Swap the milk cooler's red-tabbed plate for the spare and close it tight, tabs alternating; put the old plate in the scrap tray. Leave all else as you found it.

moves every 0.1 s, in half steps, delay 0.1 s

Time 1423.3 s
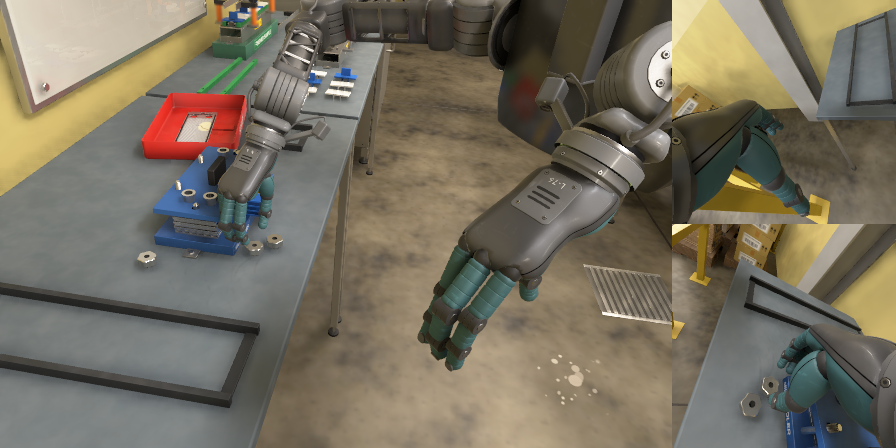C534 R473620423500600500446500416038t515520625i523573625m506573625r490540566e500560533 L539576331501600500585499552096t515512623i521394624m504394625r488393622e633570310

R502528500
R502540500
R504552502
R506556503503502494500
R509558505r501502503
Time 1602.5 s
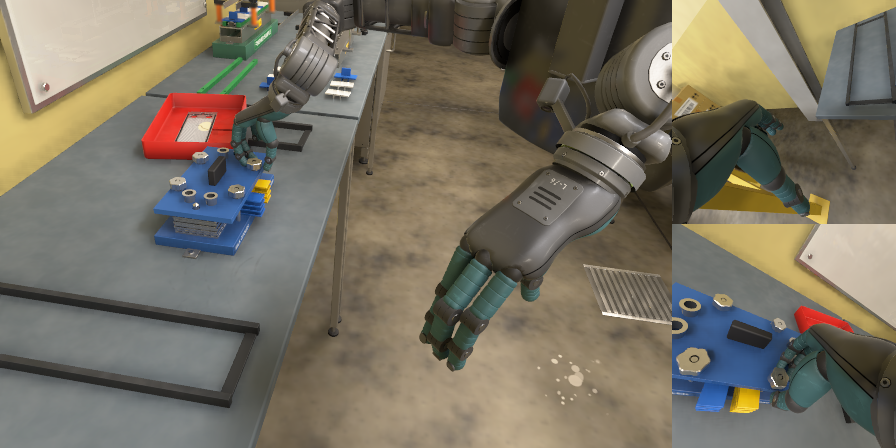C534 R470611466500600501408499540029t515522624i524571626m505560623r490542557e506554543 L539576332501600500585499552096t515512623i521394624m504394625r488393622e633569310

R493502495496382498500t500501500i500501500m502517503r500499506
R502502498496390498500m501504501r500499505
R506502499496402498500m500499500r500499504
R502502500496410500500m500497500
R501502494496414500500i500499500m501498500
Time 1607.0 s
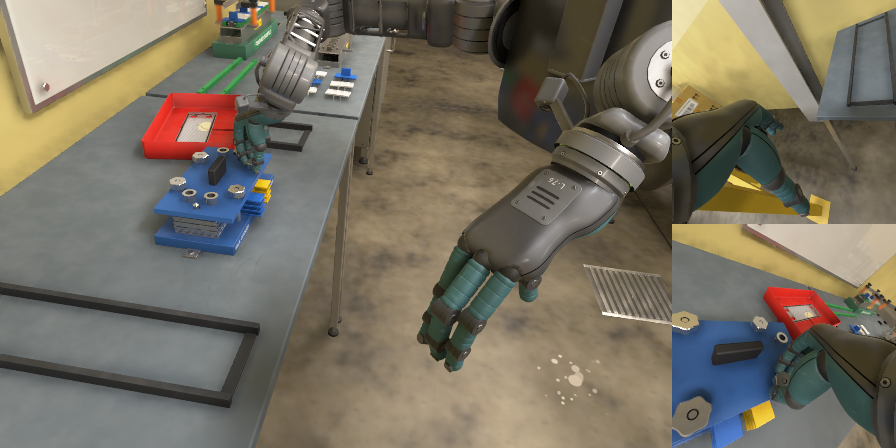C534 R468611464498600499442500582020t519528624i524562625m506565625r490543555e500556533 L539576331501600500585500552096t515512623i521394624m504394625r488393622e634569310

R505506507500420496500t500497500i500503500m500504500
R503506506500398498500t498495499i500506499m501507500r500500501
R498506500498394498500t496495499i499506499m501512501r500498505
R496504497498394498500t496497500i499505500m502515503r500499505
R496502497496394498500i499504501m502516503r500499505
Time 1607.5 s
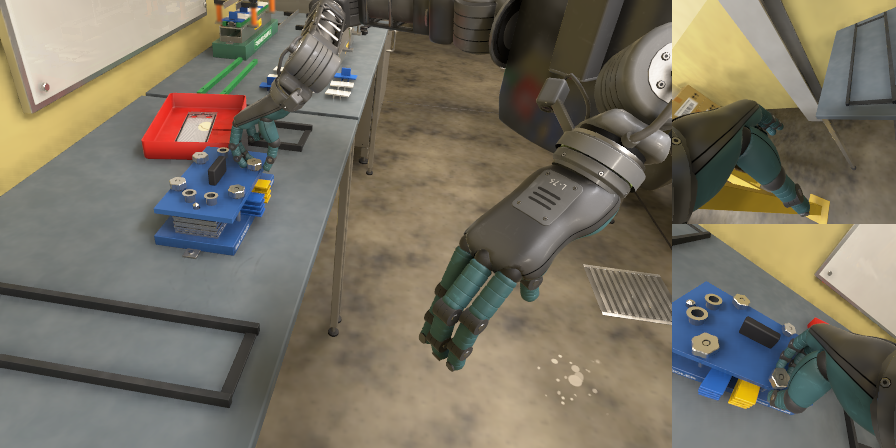C534 R469611465499600501402499521031t518522624i524570624m506567624r490542558e510553547 L539576331501600500585499552096t515512623i521394624m504394625r488393622e634569310

R502502500496396498500m501505501r500499505
R504502502496402498500t499501500i500501500r500499505e562488549
R502502498498410498500i500499500r500499504
R502502496498416498500m501501500
R501502490496418498500i500498500m501503501
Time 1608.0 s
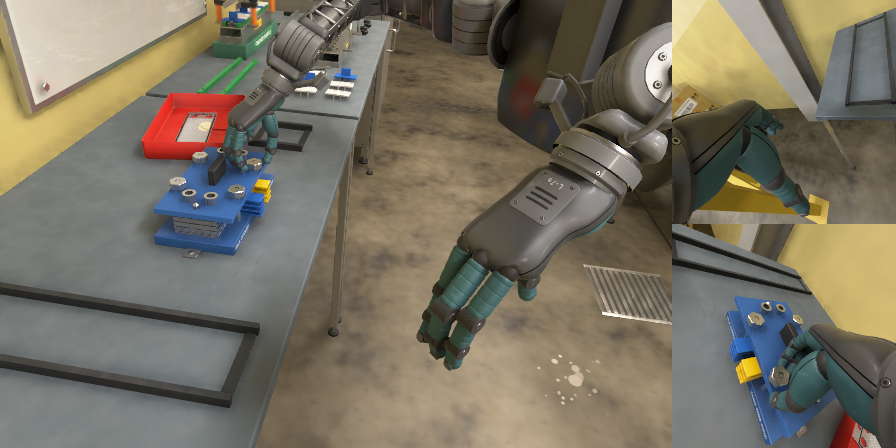C534 R469611466500600501421500439035t515522624i523573625m506573625r490540565e526549562 L539576332501600500585499552096t515512623i521394624m504394625r488393622e633569310

R498502496496422500500
R498500500498424500500m500500501
R498500500498424500500
R500500498498420498500
R500500498498414498500m500500501
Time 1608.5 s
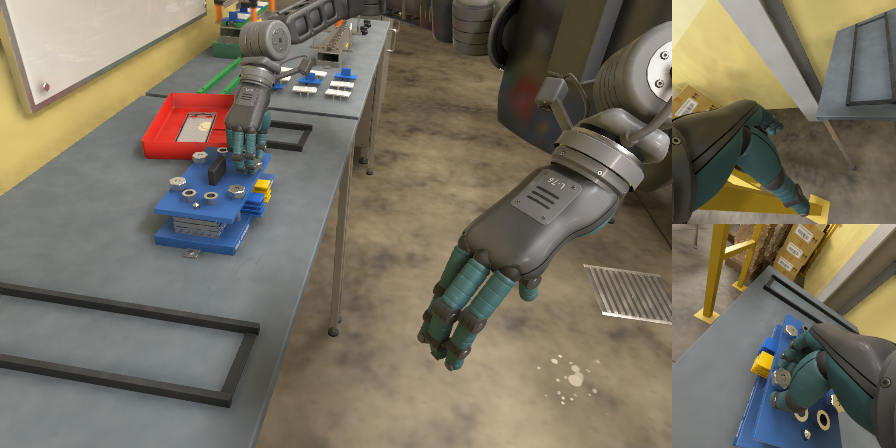C534 R469611465500600500479500402034t515522624i523571625m506572625r490540566e525549561 L539576331501600500585499553096t515512623i521394624m504394625r488393622e633569310

R500500498498406500500e444510456
R500500498498400500500
R500500498500398500500e434506435 Le500498500
R498502498500398500500t500504500i500496500m500494499
R498500500500396502500m500494499
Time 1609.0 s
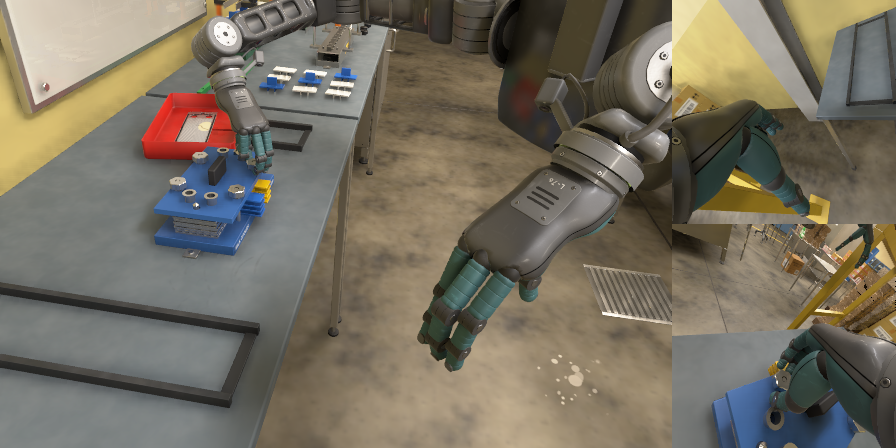C534 R469611465500600500563500422034t515522624i523571625m506572626r490540566e512552549 L539576331501600500585499553096t515512623i521394624m504394625r488393622e634569310

R500502500500406500500t500504500i500495500m500493499
R500500500500472500500t500504500i500495500m500499500
R500500502502552500500i500495500e525490537
R501500506502594500500i500498499m500498499
R500500502502604500500t501512497i499494498m500492497r500500498
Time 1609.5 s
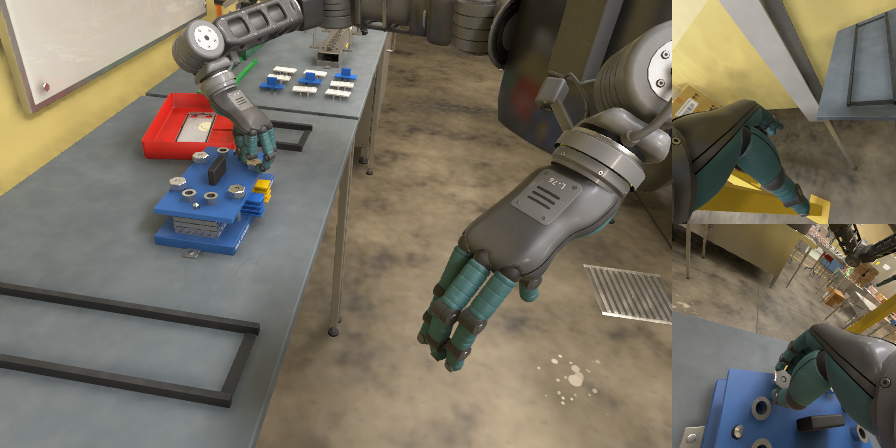C534 R469611465500600500578500437025t515527624i524566626m506568626r490540566e505553541 L539576331501600500585499552096t515512623i521394624m504394625r488393622e634569310

R498500498500604500500t503521493i498490497m499486495r500500497
R496500498500604500500t503524491i498489496m499484494
R496500500500598500500t502525491i498488496m499484494r500500497
R496500500500592502500r500500497
R496500500500586502500t501523492
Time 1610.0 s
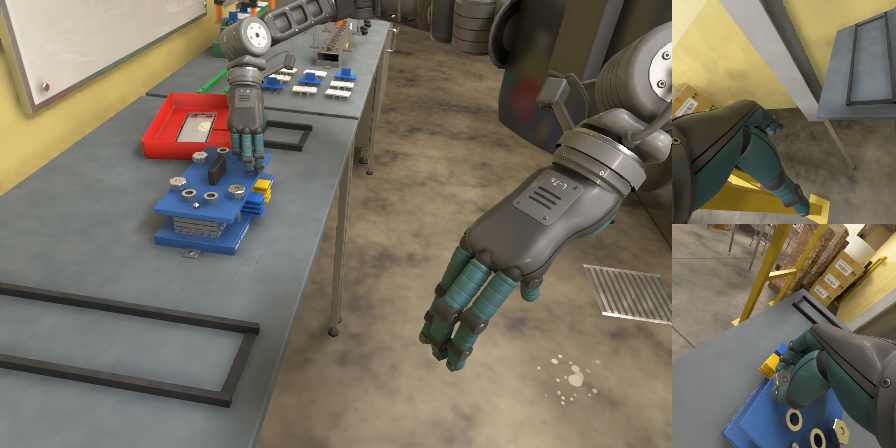C534 R470611465501600501498501400020t517529624i524564625m506566625r490540562e520551557 L539576331501600500585499553096t515512623i521394624m504394625r488393622e634569310

R496500502500580500500r500500497
R496500502500576500500
R496500502500576500500
R497502504502576502500t500524491i498489497r500501498
R497502504502578500500
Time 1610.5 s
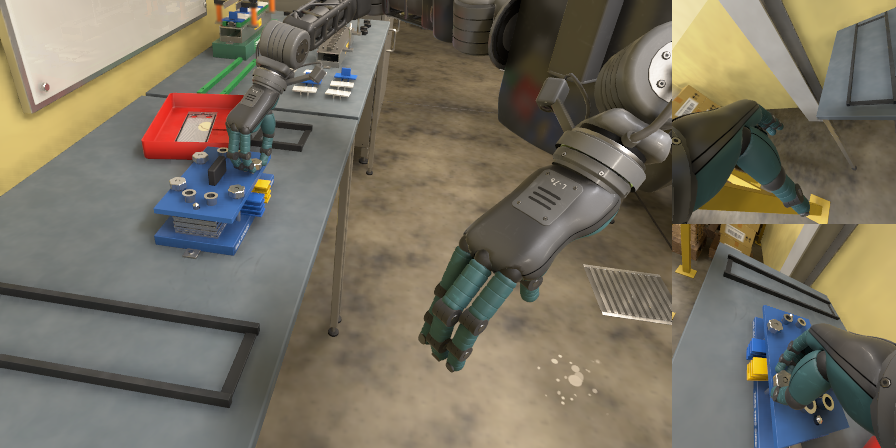C534 R469611465501600500433500425020t516529624i524563625m506566625r490540559e527549562 L539576331501600500585499553096t515512623i521394624m504394625r488393622e634569310

R497502506502586500500
R497502506502592500500r500501499
R497504506504598500500
R499504508504602500500e428514438
R499502508504606500500r500501499e425510424
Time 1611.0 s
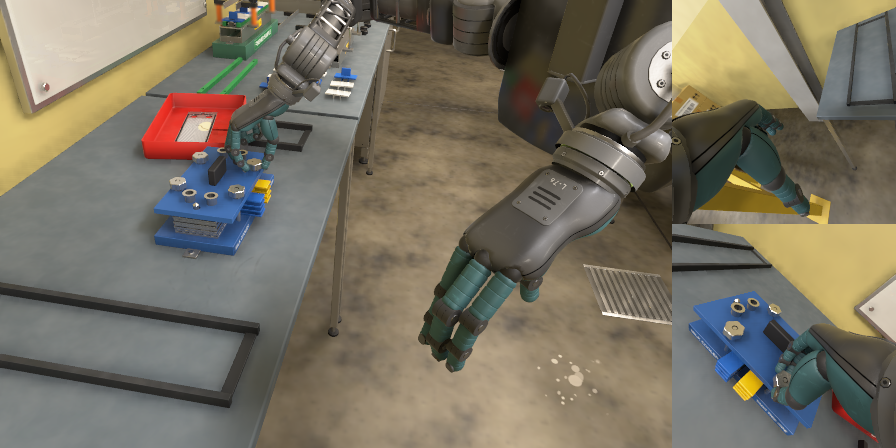C534 R469611464500600499400500496021t515529624i524563625m507566625r490542557e519552556 L539576331501600500585499553096t515512623i521394624m504394625r488393622e634569310

R499502510504606500500e428508416
R501502510504606500500
R501502510504602500500
R505502511506572499500t504525491i498491497m498486494
R508504515504534498500t508525491i499494498m497485494
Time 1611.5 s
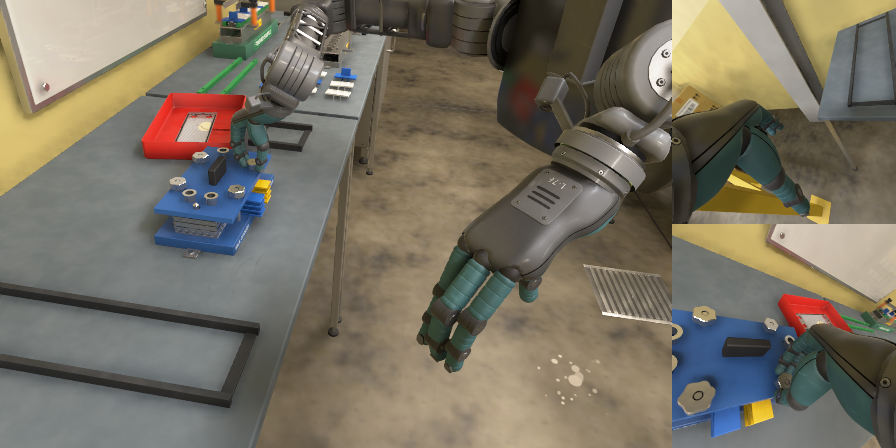C534 R468610463499600499435500576019t511529624i523560624m509567626r490543556e502554536 L538576330500600500585500553096t515512623i521394624m504394625r488393622e633569310

hold
hold
Rt499520493i499495498m498487494
R509508511500498498500t498508498i499498499m499495498
R509508511500464496500t499499500i500501500m500501500
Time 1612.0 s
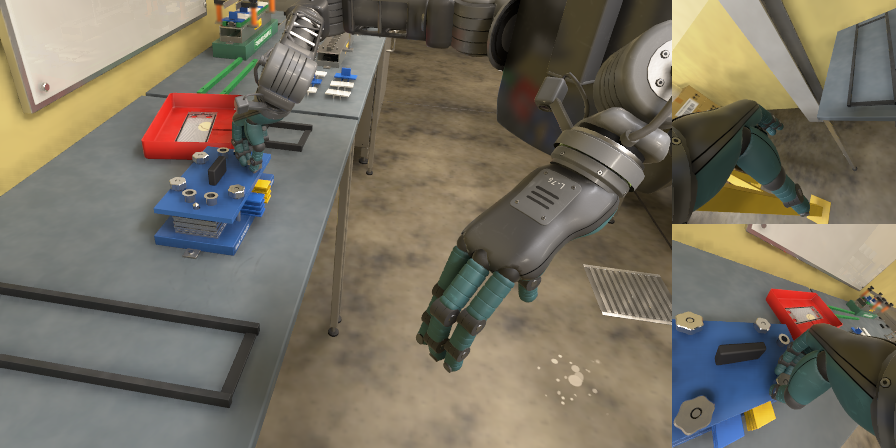C534 R468610464499600500440499580017t519531623i524560624m508566626r490543556e500555533 L538576331500600500585500552096t515512623i521394624m504394625r488393622e633569310

R509506511500426496500t499497500i500502500m500503500
R507506509498406496500t497495500i500504500m501506500
R505506507498402498500t495494500i499507500m500509500r500499504
R502504504498402498500t494495500i499507500m499508499r500499505
R502500500496400498500i499507500r500499505
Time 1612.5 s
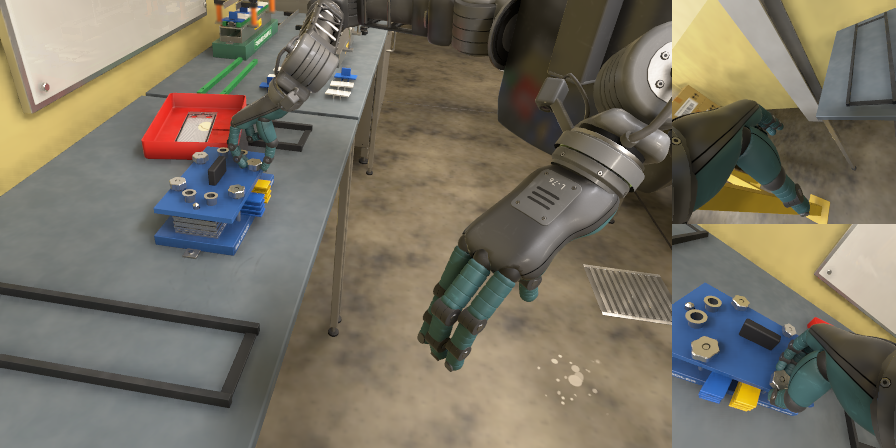C534 R469611465500600501403500523031t518523624i524568625m508570625r490542558e510553547 L539576331501600500585499552096t515512623i521394624m504394625r488393622e633569310

R502500498496400500500t498499501i500503501m498504500r500499505
R502498498496402500500m499500500r500499505
R500498498496408500500t500501500m500498500r500499504
R500498496496414500500i501499500m501498501
R497498492496420500500t500506500i500494500m501497501r500499501
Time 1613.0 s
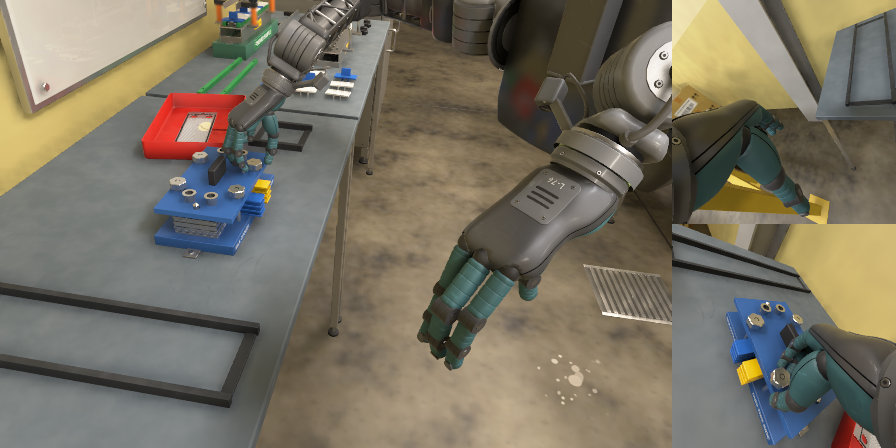C534 R469611466500600501419501441035t515522624i523572626m506572625r490541565e526550561 L539576332501600500585499552096t515512623i521394624m504394625r488393622e633569310

R498496496496424500500t500505500i500493499
R498498502498430502500i500493500m500494500
R498498502500478502500t500499500i500494500m500494500
R500500498500536500500i500499500m500495500
R502502500500568498500m500494500
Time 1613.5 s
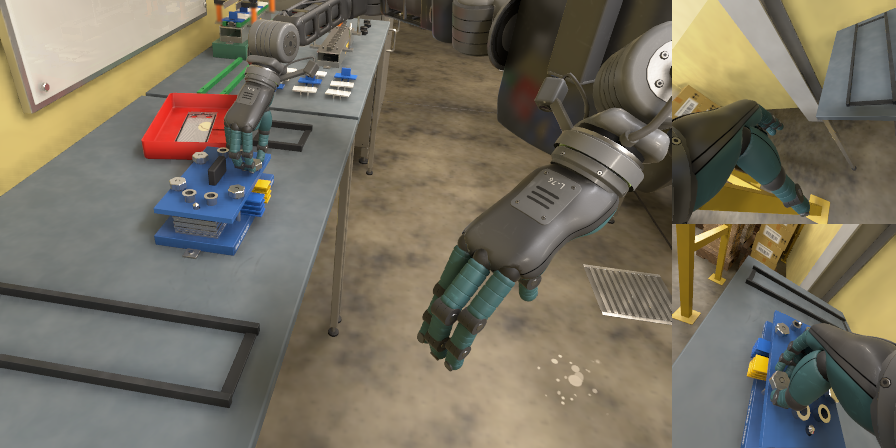C534 R469610465500600500452500412025t515525625i524565626m506565626r490540566e527549562 L539576331501600500585499553096t515512623i521394624m504394625r488393622e633569310

R502502502502576500500t501511498i499495499m500497499
R502502502502578500500t502520495i498489497m499491496r500500497
R502502502502586500500t503528491i498484495m499486493
R502502502502594500500t504524492i498486496r500500497
R500502502502598500500i498486495r500500497e436512449
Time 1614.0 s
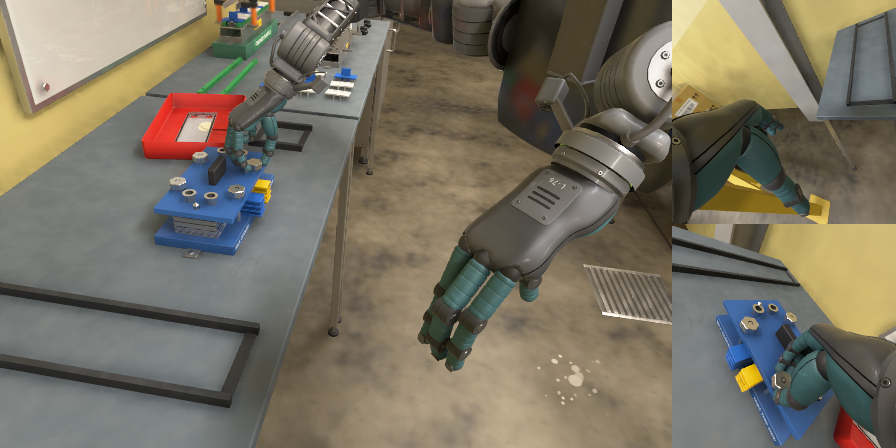C534 R469611464500600500406500467021t511528624i525563625m506565626r490540563e524550560 L539576331501600500585499553096t515512623i521394624m504394625r488393622e633569310

R500500504502598500500t508525491r500500497 Le502500500
R500500504504600500500t509525491i497487495r500500497e427510428
R500500504504600500500t510525491r500501497
R500500504504600500500
R500500504502596500500e451510423
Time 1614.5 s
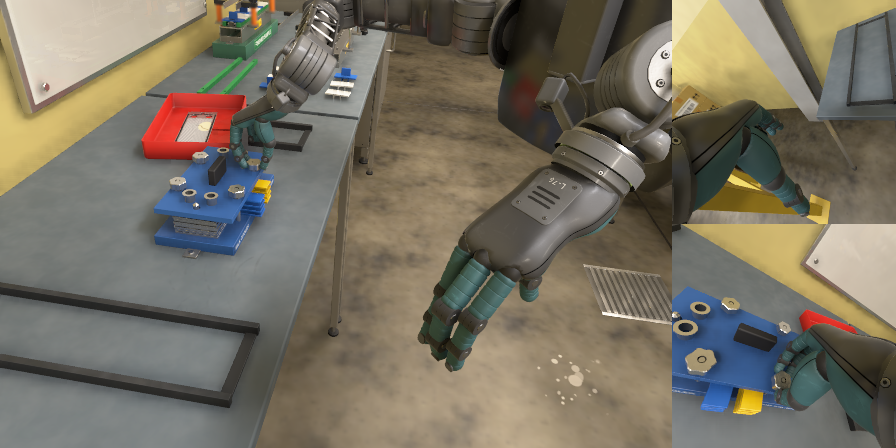C534 R469610464499600499415500553020t511528624i525562625m507565626r490541559e507553544 L539576331501600500585500553096t515512623i521394624m504394625r488393622e633569310

R502500504502568500500t511525491i496487495m499487494r500501498
R503502506502530498500
hold
R507502509i497489496r500501499
Rt499518494i498491497m499487495
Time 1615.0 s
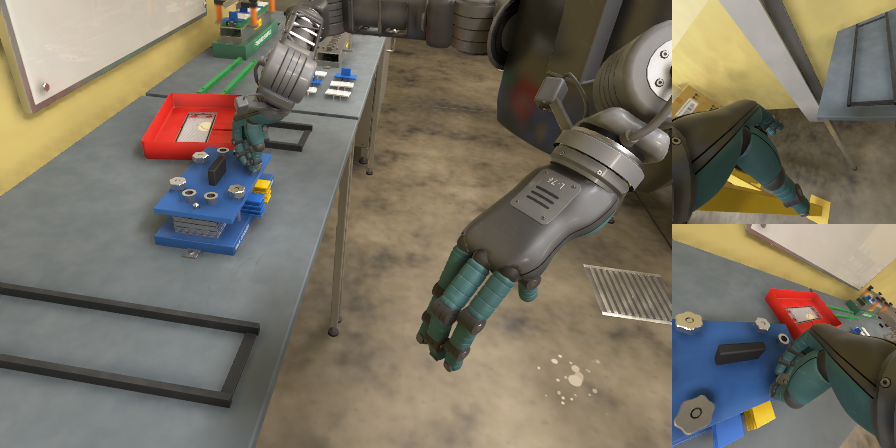C534 R468610464499600500441499581017t521532623i524561624m507566626r490542556e500555532 L538576331500600500585500553096t515512623i521394624m504394625r488393622e633569310

R509502509500502498500t498507498i499496499m499495498
Rt499499500i500501500m500501500r500499501
R509502509500472496500t499497500i500503500m500503500
R507504507500432496500t499496500i500504500m500505500
R504504503498410498500t495494501i500507500m500507500r500499503
R500506502498404498500t493494501i499507500m500508500r500499505
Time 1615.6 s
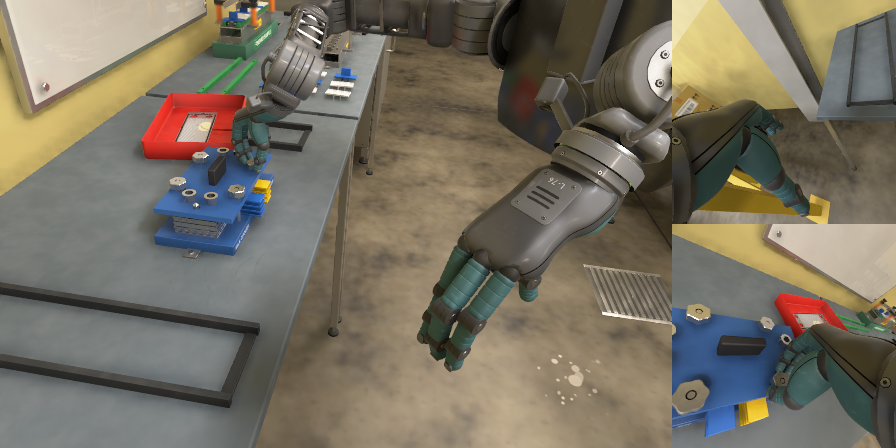C534 R469610465500600500425500567024t522527624i524566625m506566626r490541557e503554537 L539576331501600500585499552096t515512623i521394624m504394625r488393622e633569310

R500506500496402498500i499506500m500508500r500499506
R500502500496402498500t497498500i500502500m500505500r500500506
R502498500496402500500t499500500m500499500r500500504
R502498500496402500500i500499500
R500498500496406500500i500499500m500497500r500500501
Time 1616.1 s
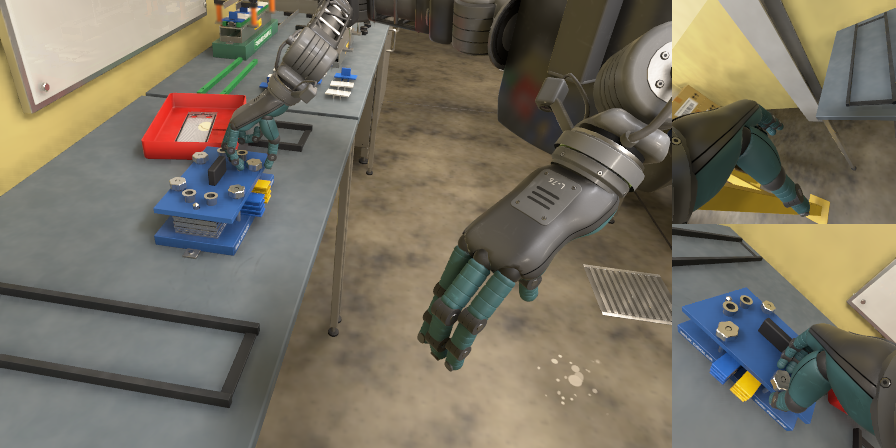C534 R469611465501600501401501487037t515522624i524572625m507574625r490540565e518551556 L539576331501600500585499552096t515512623i521394624m504394625r488393622e633569310

R500500500496410500500m500498500r500500501
R498498496496432502500
R498498496496466502500
Rm500501500
hold
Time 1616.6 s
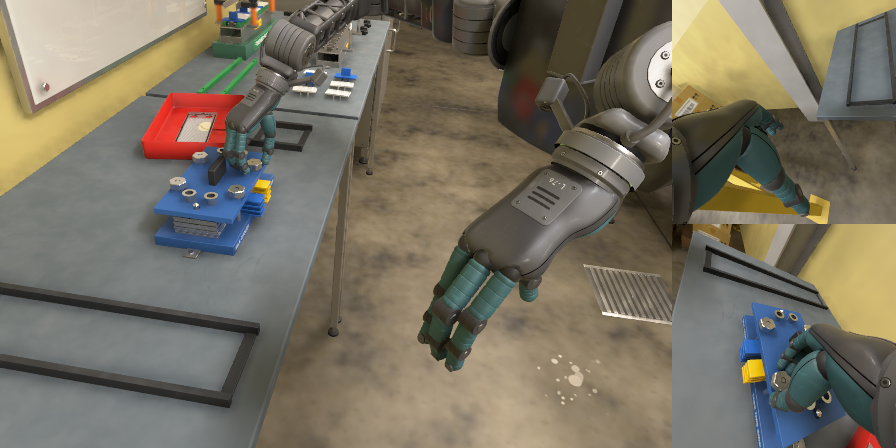C534 R469611464500600500429500430034t515522625i524571625m506571625r490540566e527549562 L539576331501600500585499553096t515512623i521394624m504394625r488393622e633569310

Rt500505500i500496500m500495500
Rt500506500m500495500
Ri500496500m500495500
Rt500502500i500496500m500495500
Rt500500499i500496500m499500500
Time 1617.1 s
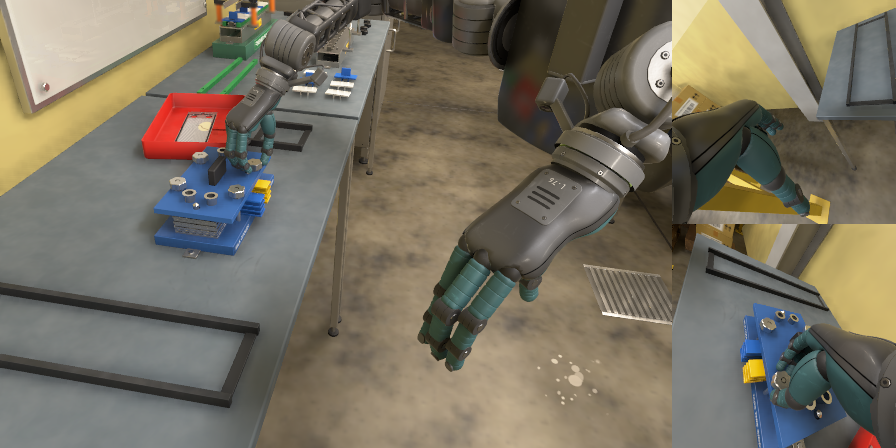C534 R469611465500600500429500429026t515526625i524568625m506567625r490540566e527549562 L539576331501600500585499553096t515512623i521394624m504394625r488393622e633569310

Ri500496500
R500500500i500495500m500501500
Rt500509498i499497499m500495498r500500499
Rt501516496i499494498m500491497r500500497
Rt501512498i499497498m500494498
Rt501513497i499495498m500494498r500500497
Rt501515497i499493498m500493498r500500497
Rt501516496m500492497
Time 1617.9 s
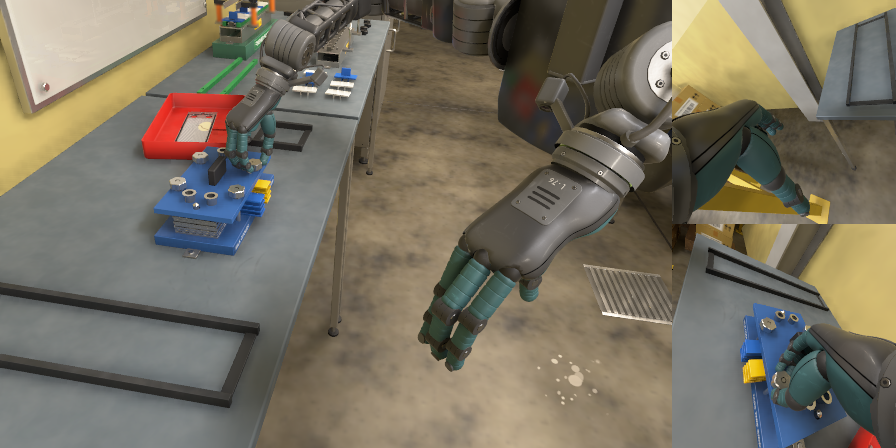C534 R469611465500600500429500429023t515527624i524564625m506566625r490540563e527549562 L539576331501600500585499552096t515512623i521394624m504394625r488393622e633569310

Rr500500497
Rt501516495i499492498r500500497
Rt501517495
Rm500491497r500501497
R500498498t501518495
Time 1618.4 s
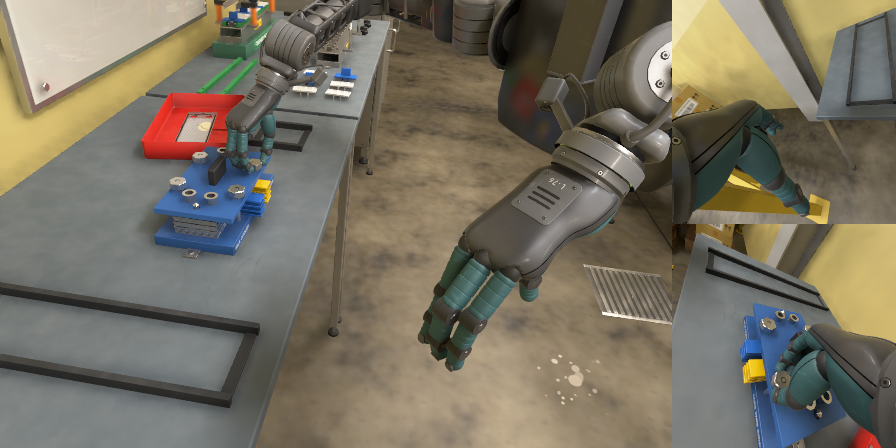C534 R469611465500600500429500429022t516528624i524564625m506566625r490540559e527549562 L539576331501600500585499552096t515512623i521394624m504394625r487393622e633569310

Ri498491497
Rr500501499
Rt501519494m500490496r500502499
hold
R500500500500502500500t502524492i499489496m499488495
R498502502500516500500t504536485i498483494m499482492
R497502504502532500500t504538483i497482493m499481491
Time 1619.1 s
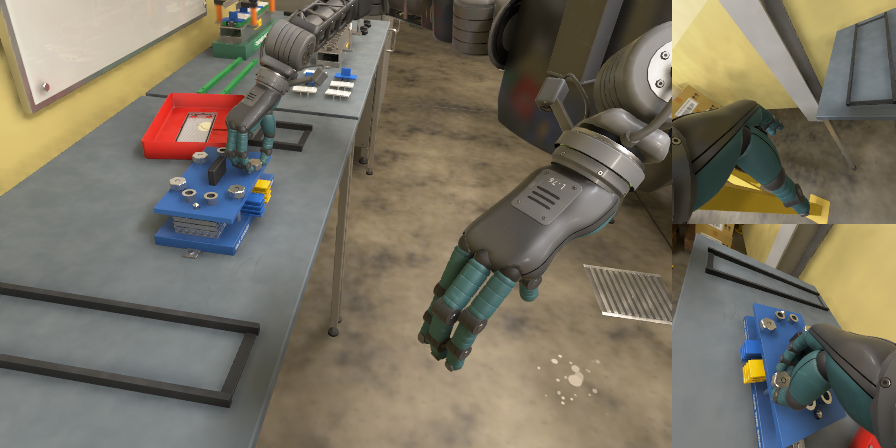C534 R469611465500600500429500430022t515528624i524564625m506565625r490543556e527549562 L539576331501600500585499553096t515512623i521394624m504394625r488393622e633569310

R498502502502548500500t505539482i497481493m500481492
R498502502502560500500t506539481i496480492m499480491
R496502502502566500500
R496502502502568500500t511539482i496482493
R495502505502566500500t515539482m501478490
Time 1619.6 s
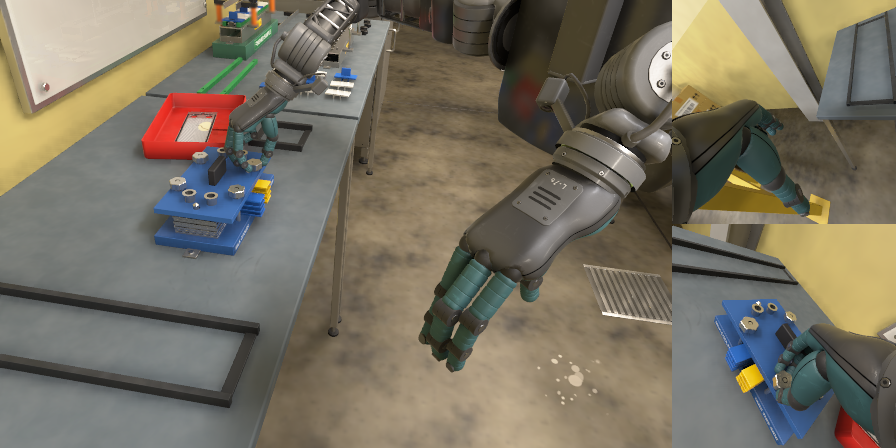C534 R469611464500600499406500466019t507530623i524562624m504566625r490543556e523551559 L539576331501600500585499553096t515512623i521394624m504394625r488393622e633569310

R495502507502558500500t518539482e458504467
R497502504502536500500t520538482i495482493
Rt520539481i495480492m499482491
hold
Rt522539480i496480491
